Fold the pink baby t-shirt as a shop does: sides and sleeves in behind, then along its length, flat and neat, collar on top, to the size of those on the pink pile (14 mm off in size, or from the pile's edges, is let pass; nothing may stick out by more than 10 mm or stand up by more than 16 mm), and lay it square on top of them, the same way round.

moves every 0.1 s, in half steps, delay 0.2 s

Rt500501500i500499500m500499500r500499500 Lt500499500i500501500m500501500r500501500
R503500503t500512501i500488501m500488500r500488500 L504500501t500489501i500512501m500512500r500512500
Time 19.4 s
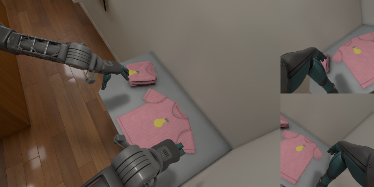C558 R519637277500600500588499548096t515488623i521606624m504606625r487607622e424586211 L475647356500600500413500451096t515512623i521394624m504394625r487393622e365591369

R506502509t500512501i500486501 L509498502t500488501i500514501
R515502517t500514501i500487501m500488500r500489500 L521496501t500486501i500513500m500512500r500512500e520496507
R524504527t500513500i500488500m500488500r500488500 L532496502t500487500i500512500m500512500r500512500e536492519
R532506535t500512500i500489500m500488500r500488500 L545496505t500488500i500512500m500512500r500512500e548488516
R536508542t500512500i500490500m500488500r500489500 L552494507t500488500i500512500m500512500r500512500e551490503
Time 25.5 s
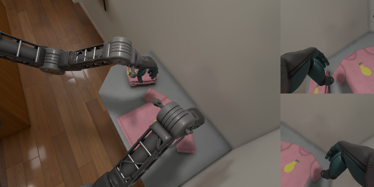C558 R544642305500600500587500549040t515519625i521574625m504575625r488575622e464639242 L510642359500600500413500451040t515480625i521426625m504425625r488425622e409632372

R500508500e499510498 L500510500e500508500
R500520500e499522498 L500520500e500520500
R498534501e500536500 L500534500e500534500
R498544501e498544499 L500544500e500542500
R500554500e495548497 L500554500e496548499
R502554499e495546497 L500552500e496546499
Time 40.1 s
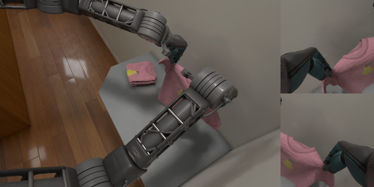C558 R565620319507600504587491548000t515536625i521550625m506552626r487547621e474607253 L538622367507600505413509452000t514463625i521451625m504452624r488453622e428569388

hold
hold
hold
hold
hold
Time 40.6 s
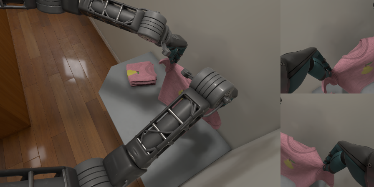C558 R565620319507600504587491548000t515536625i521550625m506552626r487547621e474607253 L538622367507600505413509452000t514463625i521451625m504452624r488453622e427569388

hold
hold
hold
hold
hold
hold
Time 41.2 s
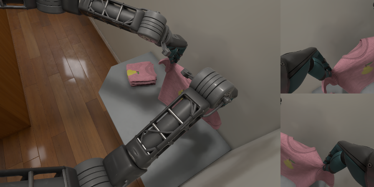C558 R565620319507600504587491548000t515536625i521550625m506552626r487547621e474607253 L538622367507600505413509452000t514463625i521451625m504452624r488453622e427569388

R502498501499500498500 L503498503499500498500
R505498505501500496500 L505498505
R511496510503500495500 L511496510503500495500
R516496512504500493500 L516494512504500493500
R521494515506500490500 L522494519506500490500
R523496517507500488500 L524494520505500488500
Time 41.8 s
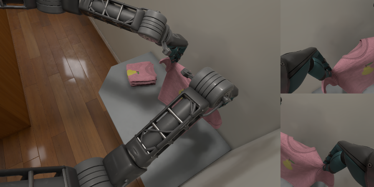C558 R567620320510599505587489548000t515536625i521550626m506552626r487547621e474607254 L539621368509599505413510452000t514463625i521451625m504452624r488453622e428569388

R523496517507500488500 L524496519507500486500
R521498515507500488500 L521498517507502486500
R518502512507500488500 L518500514505502488500
R515504509507500488500 L513502511505500488500
R512510505505500488500 L512508507507498488500
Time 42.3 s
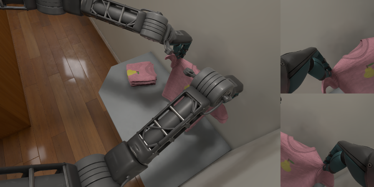C558 R573619324519597511585478547000t515536625i521550626m506552626r487547621e474606256 L545620373520597510415522453000t514463625i521451625m504452624r488453622e428569387

R509514504505500488500 L510514506508498490500
R505516503506500490500 L505518503506500490500
R500518500506500490500 L501518502504500491500
R491520496504500491500m499489494 L491520496504500491500
R481522491504500493500 L481520491504500493500e488510516
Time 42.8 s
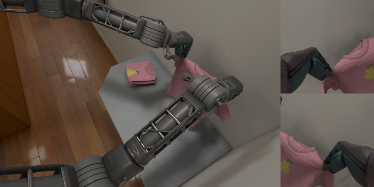C558 R576621326529594516582467546000t515536625i521550626m506552626r487547621e472608255 L548622375529594516418533454000t514463625i521451625m504452624r488453622e428572386

R473522484504500493500 L471524485504500493500
R466524480504500493500 L466524480504500493500
R461526477504500493500 L461528477505500495500
R456528476505500495500 L458526476505500495500
R459528478505500495500 L459528478504500493500
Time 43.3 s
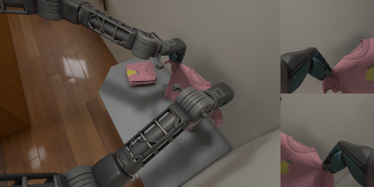C558 R571627323536591520580459544000t514536625i520550626m504552626r487547621e464615249 L543628373536591519420541455000t514463625i521450625m504452624r488453622e424576390

R459528478502500493500 L459528478502500493500e479518516
R461528479502500493500 L461530479503500495500
R465530478503500495500 L464528481503500495500
R466532480503500495500 L466532480503500495500
R466532480503500495500 L466532480503500495500
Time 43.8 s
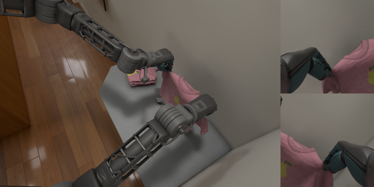C558 R561633318541588522577453543000t514536625i520550626m504552626r487547621e452622241 L534634367541589522423546457000t514463624i521450625m504452624r488453622e419582394

R466532482503500495500 L466532482503500495500
R466532482503500495500 L466534482503500495500e488518501
R466534482503500495500 L466536480503500495500e489518499
R466534482503500495500 L466534482503500495500e489520497
R469532484503500495500 L469530484503500497500
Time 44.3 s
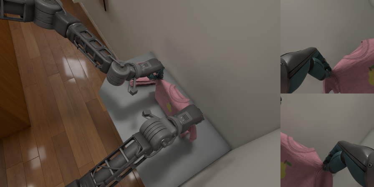C558 R551642313545586525575448542000t514536625i521550626m504552626r487547621e440626235 L524644362545586524425552458000t514463624i521450625m504452624r488453622e414588394

R474528486e470502481 L474528486503500497500
R480522489501500498500e482500478 L480522489
R485518490501500498500e489500480 L485518490501500498500
R488514493e491500488 L490512492
R493508498e493500496 L493508496
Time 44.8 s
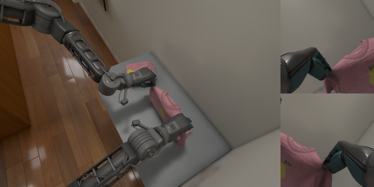C558 R544650309549583527573445540000t514537625i521550626m504552626r487547621e431627231 L516651358548583527427555459000t514463624i521450625m504452624r488453622e412592393

Re498500499
hold
R499500498
hold
hold
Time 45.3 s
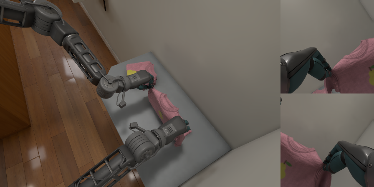C558 R542652308549583527572444540000t514537625i521550626m504552626r487547621e430627229 L515653357549583527428556460000t514463624i521450625m504452624r488453622e411594393

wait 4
L500502500
R498504499501500498500 L498504499
R493508496 L493508496501500498500
R486516493501500498500 L485514491501500496500
R480520489503500495500 L478522489503500495500
R471528485504500493500 L472528487504500493500
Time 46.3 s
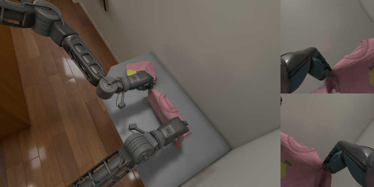C558 R541653307550582527572443540000t514537625i521550626m504552626r487547621e428627229 L514654356550582527428557460000t514463624i521450625m504452624r488453622e411594393

R466536480506500490500 L466536482506500490500
R461540479506500490500 L461542477506500490500e489524482
R459542480505500488500 L459542478506500490500e490524480
R459542478507500488500 L459542480507500488500e488526478
R459544478507500488500 L459544478507500488500
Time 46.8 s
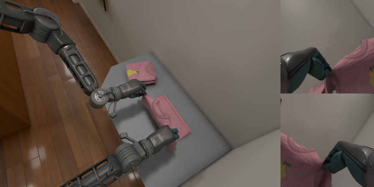C558 R533662303556577531567436537000t514537625i521550626m504552626r487547621e417628228 L506663352556577530433563462000t514463624i521450625m504452624r488453622e408600390

R458542476505500488500 L458542476508500490500
R459540478506500490500 L458540476506500490500
R459540478508500490500 L458542476505500488500
R458542476507502488500 L458542476507500488500
R458542476507502488500 L459542478507500488500
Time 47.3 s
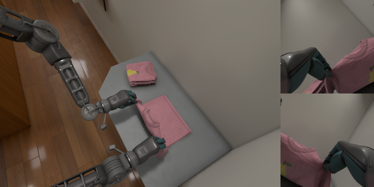C558 R523672297563569535560427534000t514537625i521551626m504552627r487547621e404627231 L495673346563569535440572466000t514463624i521450625m504452624r488453622e404607383

R457544478505500488500 L457542478507500488500e486524456
R459542478505500488500e493496496 L457542478508500490500
R460540475507500488500e496498493 L458540476508500490500
R460538475507500488500 L458540476505500488500
R459536478506500490500 L461536477505500488500
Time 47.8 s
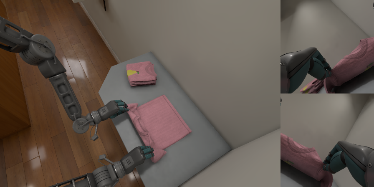C558 R512683291571559539552419529000t514537625i521551626m504552626r487547621e398626233 L484684340571559539448581471000t514462624i521450625m504452624r488453622e400615372

R462530481506500490500 L464530481506500490500e466524449
R466526482504500493500e505500495 L466524482504500493500e463524454
R471520485504500493500e509500485 L469522484503500495500e466518459
R476518486 L474518486503500495500e474514464
R482512488501500496500 L480514489503500495500e479510468
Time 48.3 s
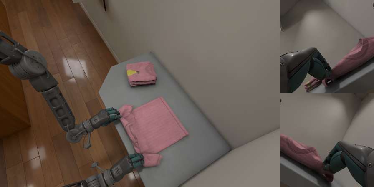C558 R502691285576550541544414524000t514537625i521551626m504552626r487547621e398626233 L475692334576551541456586475000t514462624i521450625m504452624r488453622e392621358

R483510492501500498500 L483510492e485508473
R488508493501500498500 L486506495501500498500e487506481
R493504496 L491504496501500498500e490504486
R498502499
hold
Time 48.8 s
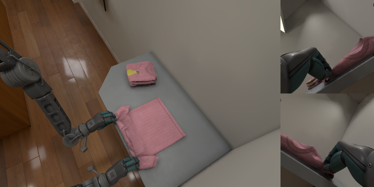C558 R498694283578547542541412523000t514537625i521551626m504552626r487547621e399626232 L470695332577547542459588477000t514462624i521450625m504452624r488453622e387624350

hold
R500500500 L500500500
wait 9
Rt504531486i499482492m500491495r500502501 Lt504471487i498518492m500505498r500499500
Rt502515493i500496497m500502497r499509501 Lt502487494i500501499m500495500r499490501
Rt501494499i501513500m500513499r499519501 Lt501507499i500485501m500482501r499480500
Rt501484500i501519500m501517500r500520501 Lt501516500i500479500m500478501r499479500
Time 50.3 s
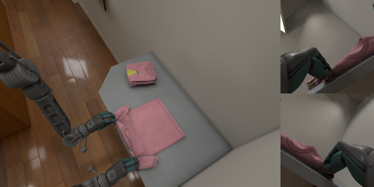C558 R497694283577547542541412523000t514537625i520551626m504552626r487547621e398626231 L470695332577547542459588477000t514462624i521450626m504452624r488453622e386624349

R500500500502500499500t501481501i500519500m501517500r501512500 Lt501520501i499479498m500482501r501486499
Rt500488501i500511500m500509500r501508499 Lt500512501i500488498r501493499
Rt500497500 Lt500504500i500497500m500497500
Ri500500499
Ri500499500 Lt500501501
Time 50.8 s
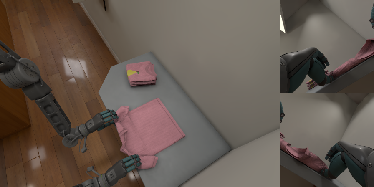C558 R497694283578547542541412522035t515522624i521571626m504572625r487569622e399626232 L470695332577547542459588477034t515477624i521428625m504429625r487430622e386624349

hold
hold
hold
hold
hold
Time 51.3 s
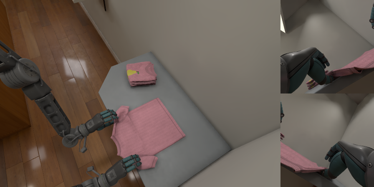C558 R497694283578547542541412522034t515522624i521571626m504572625r488572622e399626232 L470695332577547542459588477033t515477625i521429625m504428625r487428621e386624350

hold
R498500499 L498500499
R493500496 L493500498t500502500
R488500495 L488502495e487506497
R483500492 L485502491e481506497
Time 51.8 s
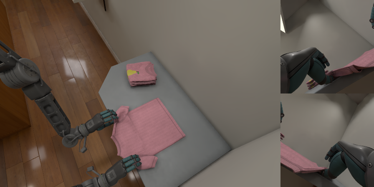C558 R497694282578547542541412522034t515522624i521571626m504572625r488572622e399626232 L469695332577547542459588477033t515477625i521429625m504428625r487428621e386624350

R481500491 L480500489e481506499
R480500487498500501500e489494480 L478498487e483506505
R480496489497500503500e486490473 L478498487499500502500t500499500e478506512
R482494488495500505500e480488470 L480496489496500507500t500499500
R483492490494500510500e474484472 L485490491494500510500
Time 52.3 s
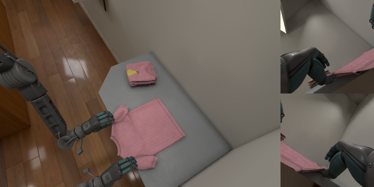C558 R493694280577547542541412523034t515522624i521571626m504572625r488572622e396625229 L465695329577547542459588477035t515478625i521429625m504428625r487428621e382626350

R486490493495500512500e474484472 L488488495495500512500
R491490496496500509500e483486476 L493490496496500509500
R495494497497500505500 L495494497497500505500
hold
hold
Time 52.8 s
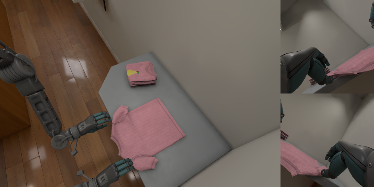C558 R489692278573555540548417527034t515522624i521571626m504572625r488572622e390621222 L461693327573556540451583473034t515478625i521429625m504428625r487428621e377627358

R500500500
hold
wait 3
R502496499501500502500 L500496500499500502500
R502490499499500504500e497494482 L501490502
R502480501496500507500e492488471 L503480503497500505500
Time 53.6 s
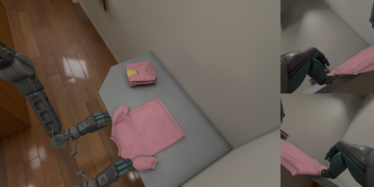C558 R489692278573555540549417527034t515522624i521571626m504572625r488572622e390621221 L461693327573556540451583473034t515478625i521429625m504428625r487428621e377627358

R503470503494500510500 L505470505494500510500
R507460504493500512500 L506460509493500512500
R509452504490500517500 L508454514491500515500
R511446503489500520500 L510448516491500519500
R514446505489500522500 L515444517487500522500
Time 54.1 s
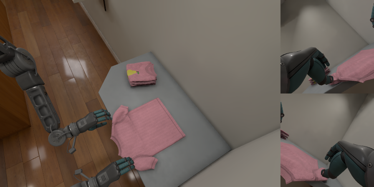C558 R489687278569561538554421529034t515522624i521571626m504572625r488572622e386618216 L462688328569561538447579470034t515478625i521429625m504428625r487428621e375626367

R514448507487500522500 L516446521487500522500
R516452506488500524500 L518448522487500522500
R516456506486500524500 L521452523487502522500
R520460505486500524500 L522454527488502524500e505480542
R522462505486502526500 L523456531488504526500e509478543
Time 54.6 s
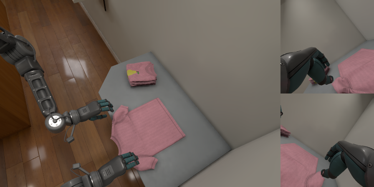C558 R492673279554579530569438538034t515522624i521571626m504572625r488572622e379613213 L465674333555578530432562462034t515478625i521429625m504428625r487428621e372623381

R524462504486504526500e517518518 L528458534486504526500e513476542
R524464506486504526500e534522510 L530460535487506528500
R528468503487504528500e552526501 L531462537487508528500
R530470502485504529500e567528497 L534464541487510528500
R530472502485504529500e580528491 L537466544485510531500
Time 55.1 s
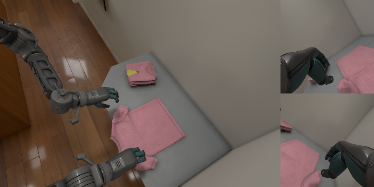C558 R496664280537591519581459542034t515522624i521571626m504572625r488572622e383617217 L470664340537591519419542458034t515478625i521429625m504428625r487428621e375617392

R528476503487506528500e588524489 L537470544487510530500
R527482501486506526500 L533474539486510526500
R523486500487504522500 L526482535489508522500
R517490502492502517500 L522486527493506519500
R512494499495502512500 L515492519495504514500
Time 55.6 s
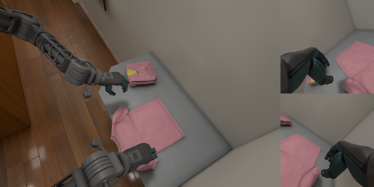C558 R504657280511599505590488542034t515522624i521571626m504572625r488572622e403623216 L479655351511599505407512464034t515478625i521429625m504428625r487428621e381608401

R508498498496502507500 L509494510496504507500
L503498505
hold
R500500500
hold
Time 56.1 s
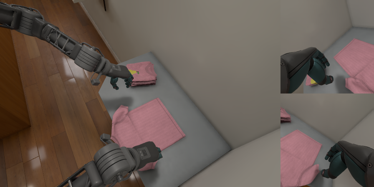C558 R506655280501600500591499540034t515522624i521571626m504572625r488572622e411626219 L482652355500600500405500468034t515478625i521429625m504428625r487428621e385605403

hold
R501500502 L499502502 B500500499
R502500506501498502500 L497502505500498500500 B500500497
R501500510 L496500507 B500500495
R501500512500498500500 L494500510500498500500 B500500493
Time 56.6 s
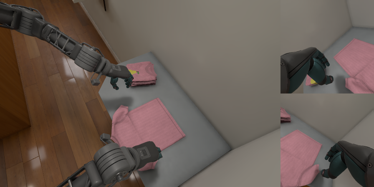C558 R506655280501600500591499540034t515522624i521571626m504572625r488572622e411626219 L482653355501600500405500468034t515478625i521429625m504428625r487428621e385605403

R500500515500496500500 L491500513500496500500 B500500491
R501500518500496500500 L490500515500494500500 B500500490
R504500522500496500500 L490500517 B500500488
R503500526500494500500 L489500520500496500500 B500500486
R501500527500492500500 L487498522500494500500 B500500484
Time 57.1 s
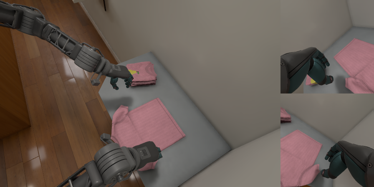C558 R506655280500600500592500540034t515522624i521571626m504572625r488572622e411626220 L482653355501600500406500467034t515478625i521429625m504428625r487428621e386605404

R501500529500492500500 L484500525500492500500 B500500483
R502500532500494500500 L482500527500492500500 B500500481
R503500536500492500500 L482500527500492500500 B500500480
R504500538500492500500 L481500530501492502500 B500500479
R504500538500492500500 L481500530500492500500e480488520 B500500478
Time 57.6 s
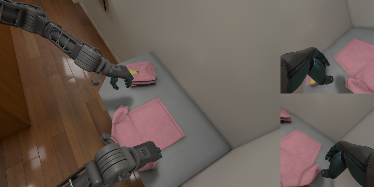C558 R506655280500600500592500540034t515522624i521571626m504572625r488572622e411627221 L482652355501600500405500468034t515478625i521429625m504428625r487428621e387604407

R503498541500490500500 L480500532500490500500 B500500477
R503500541500490500500 L480500532500490500500 B500500476
R503500541500490500500 L480500532500490500500 B500500476
R503500543500490500500 L478500535500490500500 B500500475
R504500545502490499500 L478500535500490500500 B500500475
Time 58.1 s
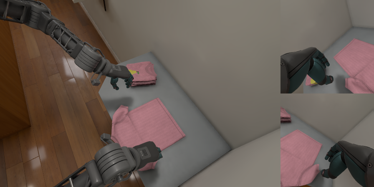C558 R506655280500600500591500540034t515522624i521571626m504572625r488572622e410628223 L482652355501600500405500468034t515478625i521429625m504428625r487428621e391602411

R503500543502492499500 L478500535500492500500 B500500475
R505500540500492500500 L478500533500492500500 B500500475
R503500543500490500500 L478500533500490500500 B500500476
R505498542500490500500 L480500532501490502500 B500500476
R503500541500490500500 L480500532501490502500 B500500477
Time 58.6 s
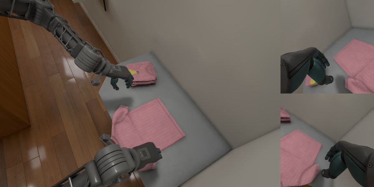C558 R506655280500600500592500540034t515522624i521571626m504572625r488572622e409629225 L482652355501600500405500468034t515478625i521429625m504428625r487428621e395599414

R504500538500492500500 L482500532500492500500 B500500477
R502500537500492500500 L481500530500492500500 B500500479
R503500534500492500500 L482500527500492500500e484482519 B500500480
R502500532500492500500 L484500527500492500500 B500500481
R504500530500494500500 L486500524500494500500 B500500482
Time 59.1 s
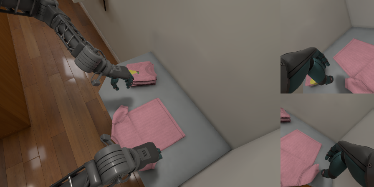C558 R506655279500600500592500540034t515522624i521571626m504572625r488572622e408629226 L482653355500600500405500468034t515478625i521429625m504428625r487428621e400596417

R503498528500494500500 L485500521500494500500 B500500483
R503500526500494500500 L487500520500494500500 B500500485
R502500522500494500500 L488500518500494500500 B500500487
R501500520 L490500517 B500500489
R500500516500496500500 L493500512500496500500 B500500491
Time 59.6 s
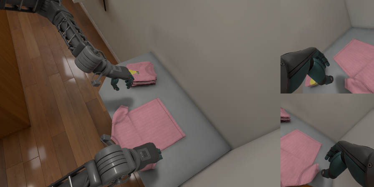C558 R506655279500600500592500540034t515522624i521571626m504572625r488572622e407628228 L482653354500600500405500468034t515478625i521429625m504428625r487428621e404593420

R501500512 L494500510 B500500492
R502500508500498500500 L496500507 B500500494
R502500506 L497500505
L499500502 B500500499
hold
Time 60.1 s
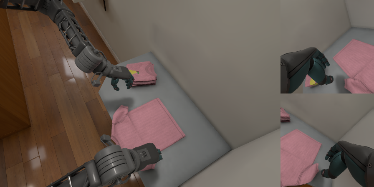C558 R506655279500600500592500539034t515522624i521571626m504572625r488572622e406628228 L482652354500600500405500469034t515478625i521429625m504428625r487428621e406591421

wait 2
R499500504500498500500t500503500i500497500m500496500r500497500e504498493 L502500501500502500500t500499500r500501500
R496498509500496500500t500507499i500495499m500498500e510498485 L504498501500504500500i500501500m500501500
R496496518500494500500t500503500i500498500m500497500e516496475 L511498503500508500500
R493496527500492500500t500508498i500495499m500498499e523494471 L516498504500512500500
R489494536500488500500t500498500i500501500m500499500e528492472 L522496505499516498500
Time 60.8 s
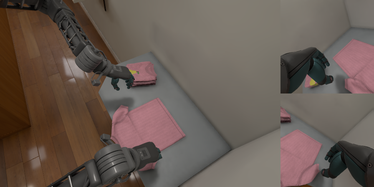C558 R506655280500600500591500541029t515525624i521568625m504569625r488570622e407628227 L483652354500600500405500470033t515477625i521429625m504429625r487429621e406590421

R487494543500484500500e533490475 L524494506499520498500
R483492554500480500500e541486475 L531492508499526498500
R483490560500476500500e548482477 L537494509500530500500
R480490563502476501500e540486495 L539494508500530500500
R480490563502476501500e530490513 L537494509499530498500
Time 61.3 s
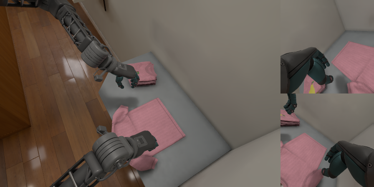C558 R503654288500600499587500550027t515526624i521568625m504568625r488569622e415626220 L488651355501600499401501484032t515477625i521430625m504429625r487429621e407587423

R479490568500476500500e538486511 L536492511499530498500
R481488567500476500500e545482507 L538492511499532498500
R482490565500476500500e549478506 L539492508499532498500
R480490565502476501500e543480513 L537494507499530498500
R480490565502476501500 L537494509500530500500
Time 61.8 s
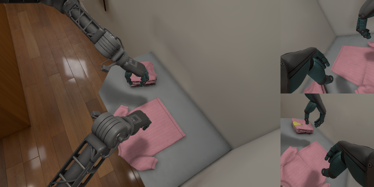C558 R498651307500600499572500569028t515525624i521568625m504568625r488569622e426622221 L499650358502600499401502515032t515477625i521430625m504429625r487429621e410582425

R480490565500476500500 L537492509500530500500
R480490565500476500500 L537492509499530498500
R480490565500476500500 L537494509499530498500
R480488563502474499500 L538494511499530498500
R480488565502476499500 L538492511499532498500
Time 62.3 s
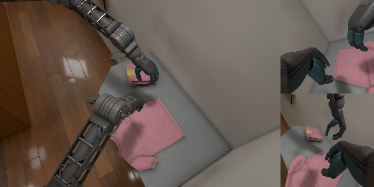C558 R492648325500600499555500583028t515525624i521568625m504568625r488569622e435618228 L509648360502600498409502542032t515477625i521430625m504429625r487429621e415579424

R480490565501476502500 L537494509499532498500
R482490565500476500500 L537492509499530498500
R484490556500478500500e528476534 L535492505499526498500
R484492548500482500500e535472522 L528494505500524500500
R489494538500486500500e535470514 L524498504502520499500
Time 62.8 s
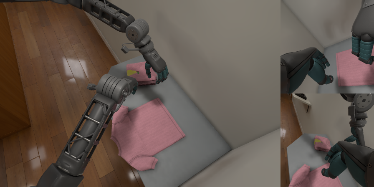C558 R487646342500600500535500594028t515525624i521568625m504568625r488569622e440614240 L519646362503600497424504565032t515477625i521430625m504429625r487429621e422579421

R492496531502490499500e530472511 L518498506502514499500
R493496520502492499500e522478505 L511498503500510500500
R495498512e517484502 L507498502499506498500
R499500504501498502500
hold
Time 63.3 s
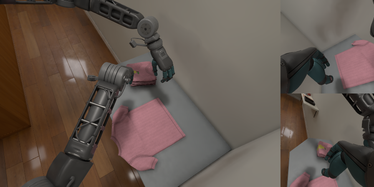C558 R484644352500600500523500597028t515525624i521568625m504568625r488569622e448607245 L525645363502600497436504577032t515477625i521430625m504429625r487429621e428580416

R500500500500500500500
hold
hold
hold
R500506500e500506500 L500506500e502504499
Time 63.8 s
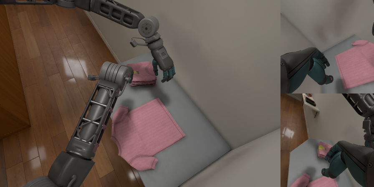C558 R484644352500600500522500597028t515525624i521568625m504568625r488569622e449605245 L525645364503600497437505577032t515477625i521430625m504429625r487429621e428580416

R500516500e500516500 L500518500e502514499
R498530501e500530500 L500530500e502528499
R498540501e500540500 L499540498e502540499
R500550500e498546501 L499548498e501546498
R500552500e498546501 L500552500e501548498
R500548500e498544501 L500550500e501546498
